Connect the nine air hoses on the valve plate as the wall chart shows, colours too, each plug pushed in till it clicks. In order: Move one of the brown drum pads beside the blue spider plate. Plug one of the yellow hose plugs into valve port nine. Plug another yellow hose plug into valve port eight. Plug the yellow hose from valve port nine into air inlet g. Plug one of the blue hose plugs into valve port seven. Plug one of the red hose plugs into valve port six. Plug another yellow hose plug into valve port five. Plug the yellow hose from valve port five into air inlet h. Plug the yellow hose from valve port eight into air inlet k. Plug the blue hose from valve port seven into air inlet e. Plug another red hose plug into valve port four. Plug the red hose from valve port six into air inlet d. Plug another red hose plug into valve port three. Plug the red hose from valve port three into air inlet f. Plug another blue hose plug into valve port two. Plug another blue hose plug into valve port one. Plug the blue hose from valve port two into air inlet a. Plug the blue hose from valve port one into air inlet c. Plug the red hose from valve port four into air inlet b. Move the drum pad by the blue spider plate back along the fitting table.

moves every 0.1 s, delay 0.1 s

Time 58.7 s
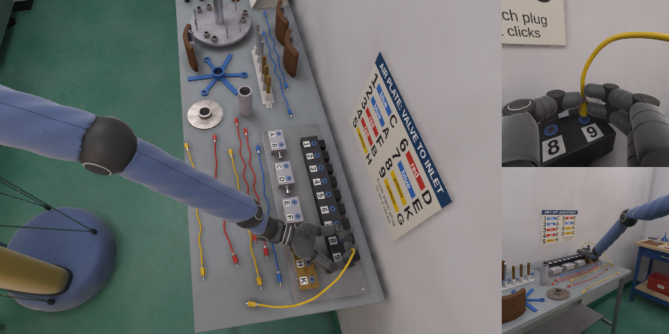C562 R576742302596504472471504404003t500484659i515507661m485513661e426640335

hold
hold
hold
hold
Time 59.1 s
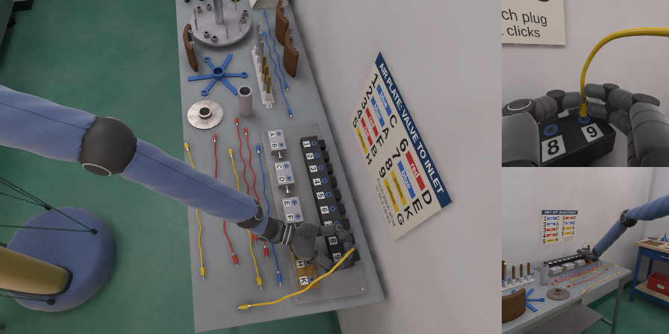C562 R576742302596504472471504404003t500484659i515507661m485513661e425641335

hold
hold
hold
R497502499
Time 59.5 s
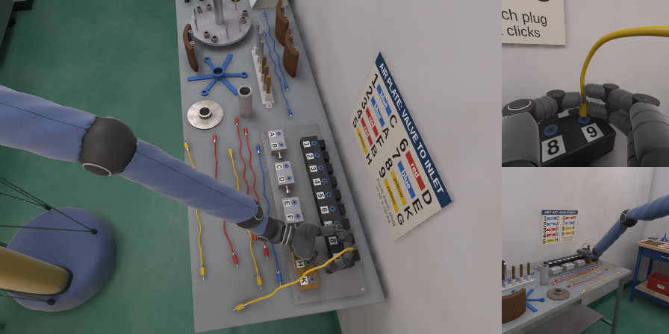C562 R576742302596504472471504404003t500484659i515507661m485513661e425641335

R497504499500500501500
R496506499500500502500
R496506499500500502500
R495508498500500502500
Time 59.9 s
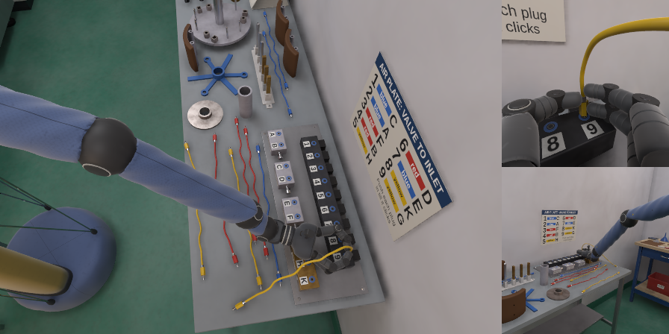C562 R575743302596506472471504404003t500484659i515506661m485513661e425642335

R495510498500500503500
R496508498m500497498
Rt500505498i500496498
Rt500506497i500495497m500496497
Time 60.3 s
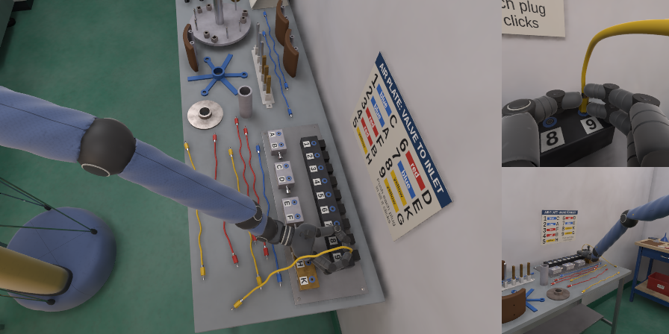C562 R575745302596508472471504404004t500484659i515507661m485513661e425642335

R496505499m500496498
hold
hold
R497503499t500508496i500494496m500495497
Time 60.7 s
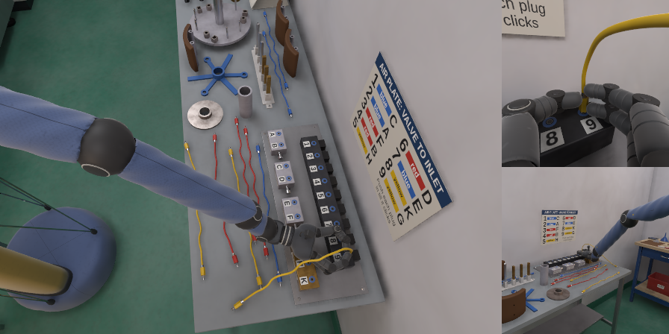C562 R575745302596508472471503404003t500484659i515507661m485513660e425642335

R497500499i500493496
R498499499t500506496i500497497m500497497
Rt500501499i500504499m500501499
R497499499t500496500i500511500m500505500
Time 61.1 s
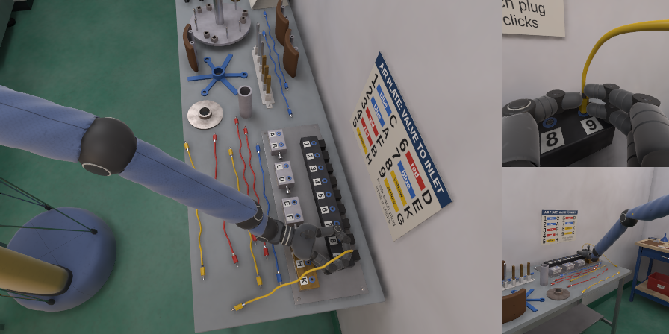C562 R575745302596509472471503404004t500484658i515508660m485513660e425641335

Rt500495500i500511500m500506500
Rt500495500i500510500
Ri500504500m500504500
Rt500499500m500503500
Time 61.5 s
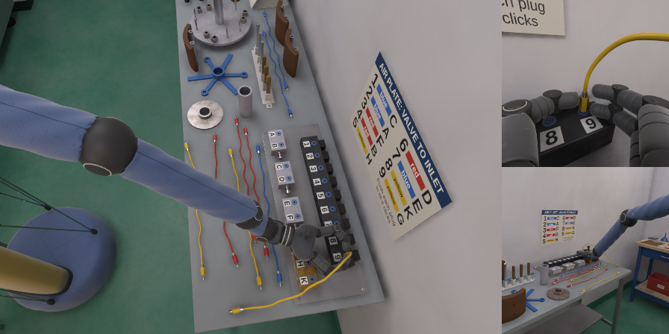C562 R575745302596509472471503404017t500479658i515519660m485518660e425641335

hold
Rm500501500
Rt500501500m500499500
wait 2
R498496500499500500500
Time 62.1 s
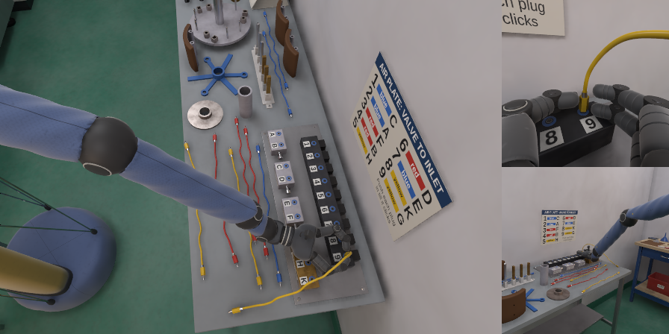C562 R575745302596509472471503404018t500480658i515520660m485519660e425640335

R499493500
R500492499498500501500
R500492499t500502500i500497500m500498500
R499493500499500500500t500504500i500495500m500495500
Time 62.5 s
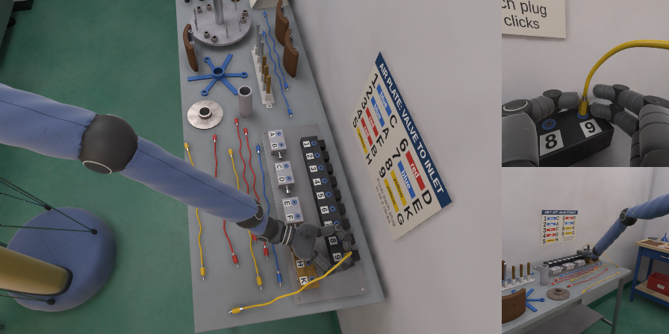C562 R575744302596509472472501404017t500480658i515520660m485519660e426639335

Rt500504500i500495500
Rt500504500i500495500m500495500
Rt500503500i500495500m500495500
Rt500503500i500495500m500495500
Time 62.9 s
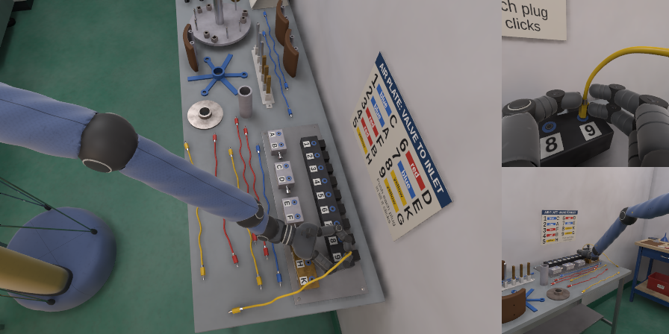C562 R576743302596509472472500404007t500484658i515514660m485514660e427637335

R498498499t500498500i500495500m500501500
Ri500494500
Ri500494499
Ri500494499
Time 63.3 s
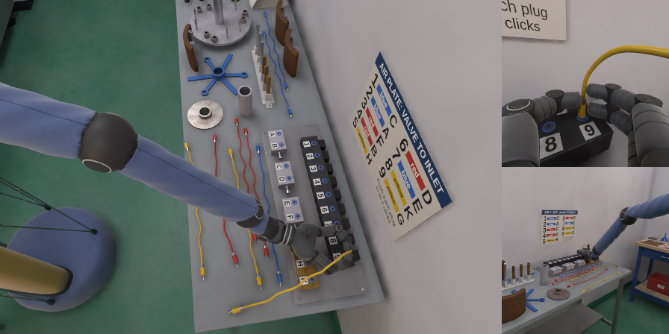C562 R576743302596509472472500404006t500483659i515509661m485514660e427637335

R498498500t500502499i500498498m500499499
Rt500505498i500498498m500497499
Ri500498498
hold
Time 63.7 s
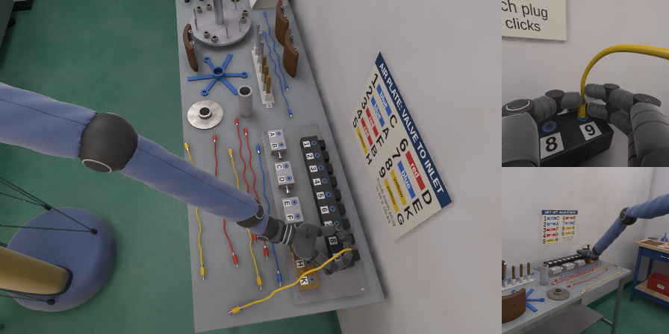C562 R576743302596509472472500404004t500483658i515508660m485513659e427637335

hold
hold
Rm500498499
hold
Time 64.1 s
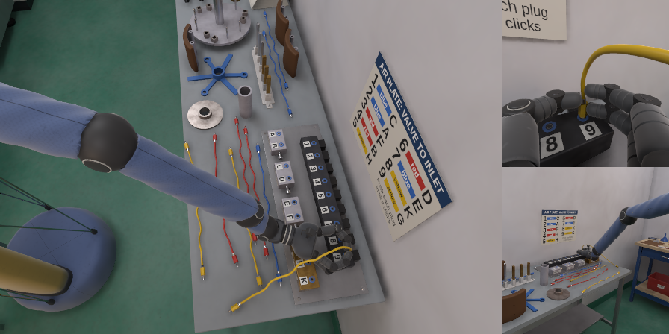C562 R575743302596509472472500404004t500484658i515508660m485513660e427638335

R498499499
R498500499500500501500
R497503499
R496506499500500502500i500496498
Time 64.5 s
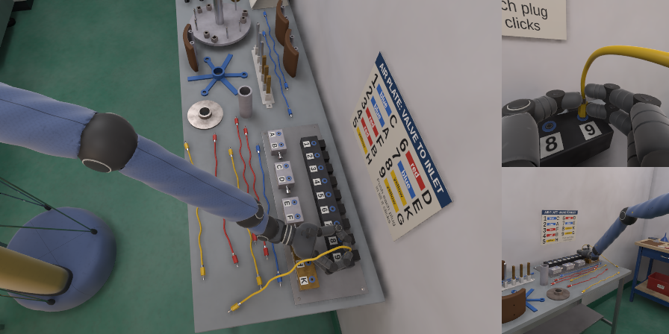C562 R576743302595509472472500404004t500484658i515508660m485512659e427637335

R496508499500500503500
R496510499500500503500
R496511499t500504498
Rt500505498i500496498m500497499
